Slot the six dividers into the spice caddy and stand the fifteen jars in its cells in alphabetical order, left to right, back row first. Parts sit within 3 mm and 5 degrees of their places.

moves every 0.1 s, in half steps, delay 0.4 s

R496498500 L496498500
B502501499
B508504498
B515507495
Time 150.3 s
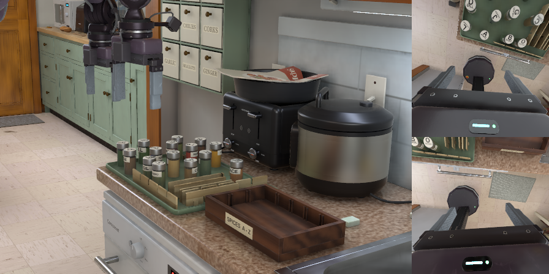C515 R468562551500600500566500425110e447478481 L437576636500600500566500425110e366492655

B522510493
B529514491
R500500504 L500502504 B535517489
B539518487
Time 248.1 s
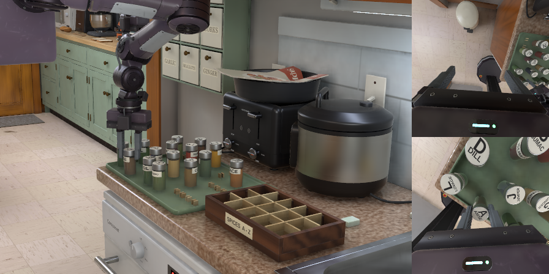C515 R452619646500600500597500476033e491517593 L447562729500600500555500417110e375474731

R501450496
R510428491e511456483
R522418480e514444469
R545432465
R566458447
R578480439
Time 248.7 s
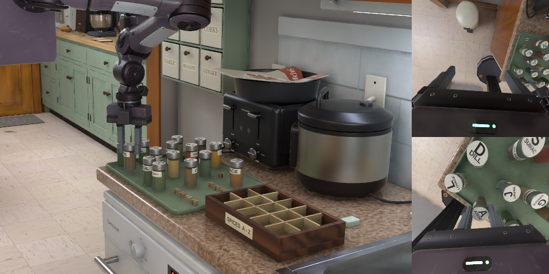C515 R452614646500600500597500476033e492515592 L447562729500600500555500417110e375474731

R583494437
R583500437
R583500437e491486424
R582498438499500497500
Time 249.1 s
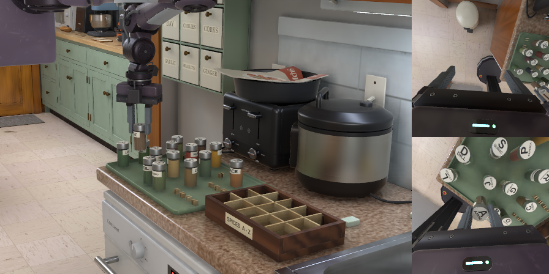C515 R462600639500600500597500476033e495505579 L447562729500600500555500417110e374474731

R584498439
R583500437
R583498437
R582498438
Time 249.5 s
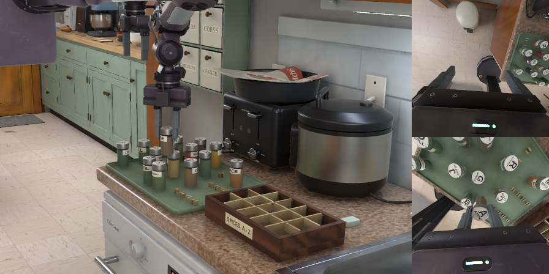C515 R481599625499600500597501476033e495502558 L447562729500600500555500417110e375473731

R582500438
R582500438e489496477
R580498440e493494485
R576498445e496498492
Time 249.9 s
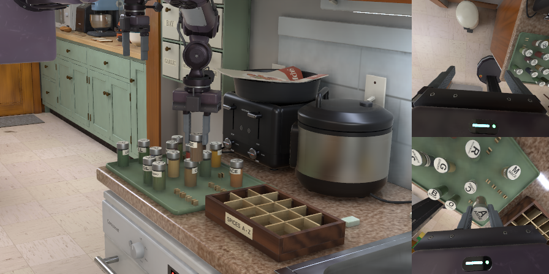C515 R500599612500600500597500476033e491501544 L447562729500600500555500417110e375473731

R568502448e501498503
R559508455
R552514462
R539522469
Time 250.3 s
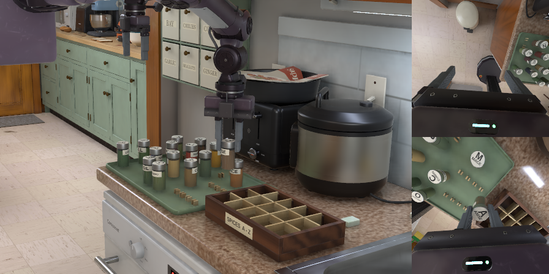C515 R521599596499600500597501476033e487501536 L447562729500600500555500417110e375474731

R525522479
R508514490
R501502498
hold
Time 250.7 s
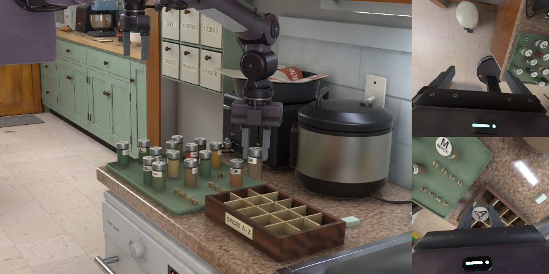C515 R533602588499600500597501476033e488501537 L447562729500600500555500417110e375473731

hold
hold
R496498501
R496510501
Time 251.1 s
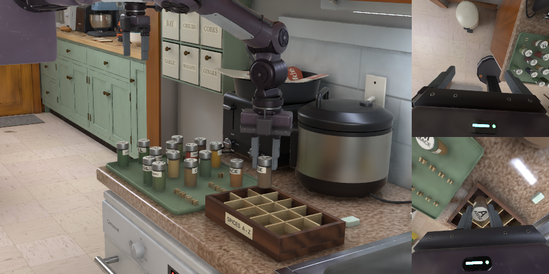C515 R537605585500600500597500476033e488503538 L447562729500600500555500417110e375473731

R496530499
R496540499
R496538499
R496526501
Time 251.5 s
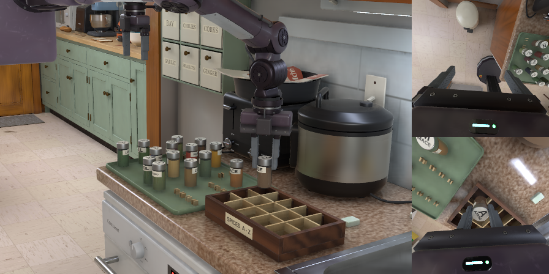C515 R537606585500600500597500476033e488503538 L447562729500600500555500417110e375473731

R496510501
hold
hold
hold
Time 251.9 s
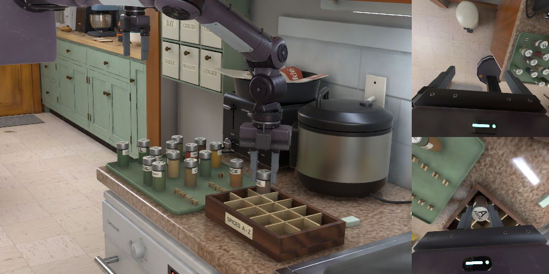C515 R536614585500600500597500476033e489506540 L447562729500600500555500417110e375473731

hold
hold
R497496501
hold
hold
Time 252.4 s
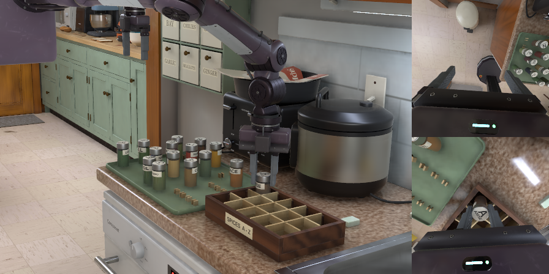C515 R536615585500600500597500476033e489507541 L447562729500600500555500417110e375473731

R496498501
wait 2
R496500501
R496502501
R497502501
R497502501500500500510
R498500499500500500509
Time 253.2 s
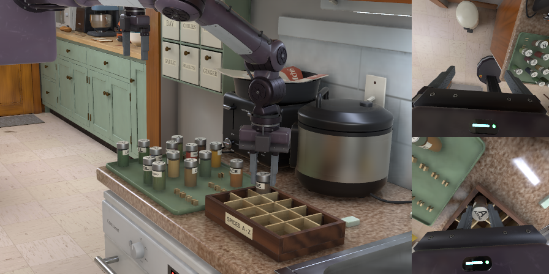C515 R536615585500600500597500476033e489507541 L447562729500600500555500417110e375473731

hold
hold
hold
R496498501
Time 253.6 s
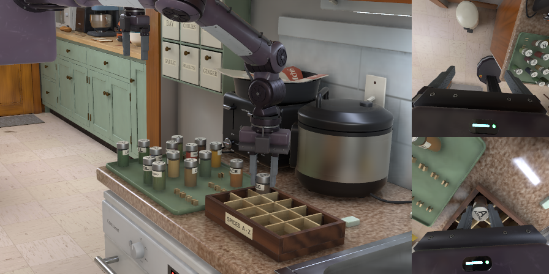C515 R536616585500600500597500476033e490507541 L447562729500600500555500417110e375473731

hold
hold
hold
hold
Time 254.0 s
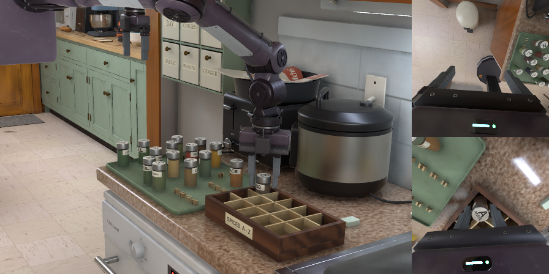C515 R536616585500600500597500476042e490507541 L447562729500600500555500417110e375474731

R498474499
R496450501
R485430507e495472485
R469424516500500500506e492472486
R441448534e495480492
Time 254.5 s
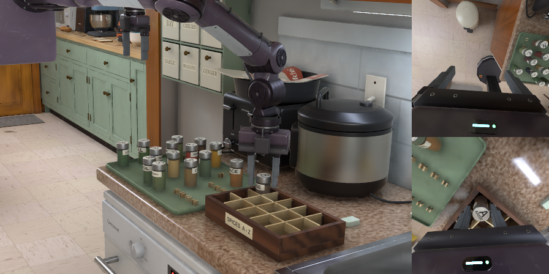C515 R536616585500600500597500476042e490507541 L447562729500600500555500417110e375473731

R418480549e499494497
R409496556
R407500558
R407500556
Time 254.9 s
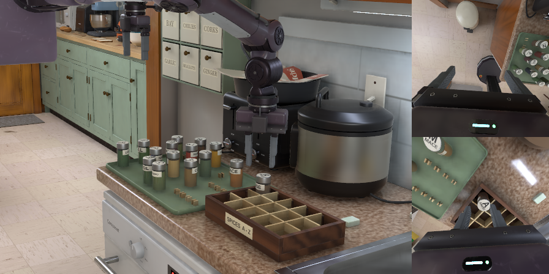C515 R533602587500600500597500476042e487502536 L447562729500600500555500417110e375473731

R408498554
R405498555e518498538
R405500555e521498548
R407500556e522502557
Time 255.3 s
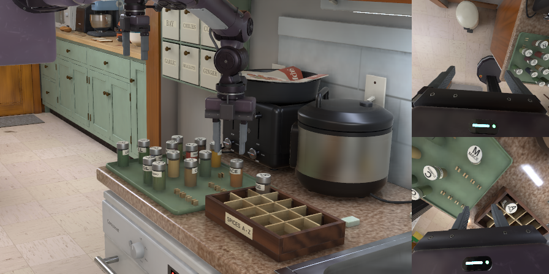C515 R514600599500600500597500476048e487502536 L447562729500600500555500417110e375474731

R410500554e522502563
R418502549
R427508544
R434518535
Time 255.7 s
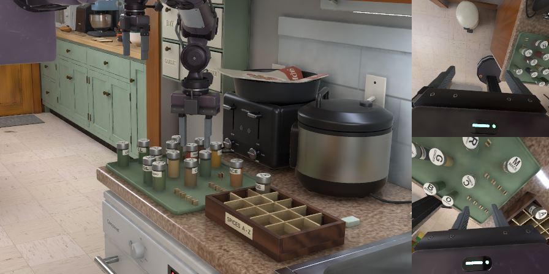C515 R494600611500600500597500476048e490502543 L447562729500600500555500417110e375473731

R442526530
R460534522502502501500
R476534513
R488520504
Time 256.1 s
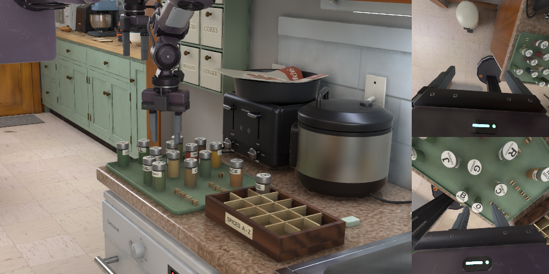C515 R474602623500600500597500476048e495504561 L447562729500600500555500417110e375473731

hold
hold
hold
hold
